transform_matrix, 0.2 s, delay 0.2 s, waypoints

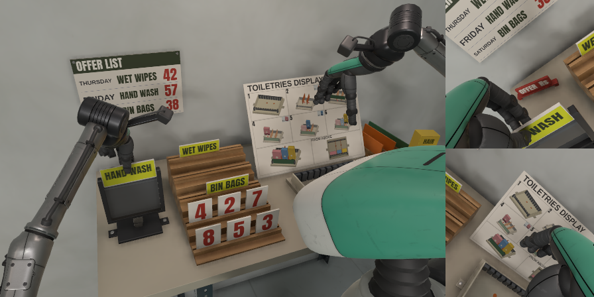R 478 -169 296, 0 0 -100, 100 0 0, 96, tips 15 -12 123, 21 106 124, 4 106 125, -13 107 122, -28 104 102. L 592 295 184, 9 -3 -100, -99 5 -9, 0, tips 14 -40 124, 24 -54 125, 6 -54 125, -10 -43 56, -22 -42 51. Base. Camera -26 321 598, 78 -33 -53, -38 -92 1
right matrix: 0.000 1.000 0.000 0.478 1.000 0.000 0.000 -0.169 0.000 0.000 -1.000 0.296; gripper: 0.096; thumb: 0.015 -0.012 0.123; index: 0.021 0.106 0.124; middle: 0.004 0.106 0.125; ring: -0.013 0.107 0.122; little: -0.028 0.104 0.102
left matrix: -0.050 -0.995 0.089 0.592 -0.998 0.047 -0.034 0.295 0.030 -0.090 -0.995 0.184; gripper: 0.000; thumb: 0.014 -0.040 0.124; index: 0.024 -0.054 0.125; middle: 0.006 -0.054 0.125; ring: -0.010 -0.043 0.056; little: -0.022 -0.042 0.051
base: 0.000 0.000 0.000

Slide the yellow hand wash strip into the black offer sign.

right matrix: 0.000 1.000 0.000 0.478 1.000 0.000 0.000 -0.168 0.000 0.000 -1.000 0.296
left matrix: -0.052 -0.994 0.095 0.592 -0.998 0.050 -0.026 0.295 0.021 -0.097 -0.995 0.173; thumb: 0.015 -0.051 0.120; index: 0.023 -0.047 0.123; middle: 0.005 -0.049 0.123; ring: -0.011 -0.043 0.056; little: -0.021 -0.042 0.051
